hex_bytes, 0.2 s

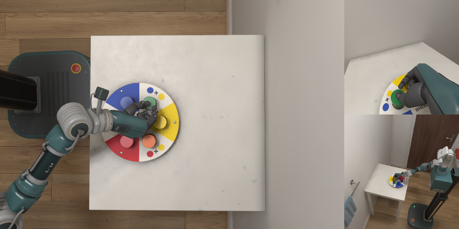R -87 982 55, 39 77 51, 79 1 -62, 0, tips 13 38 124, 16 59 124, 7 44 74, -10 40 66, -22 39 60. Camera 1052, -3 100 3, 100 3 0

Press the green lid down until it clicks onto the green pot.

7B295A76F7BF799860FFF8008008008087C180A800800800800800800800800800
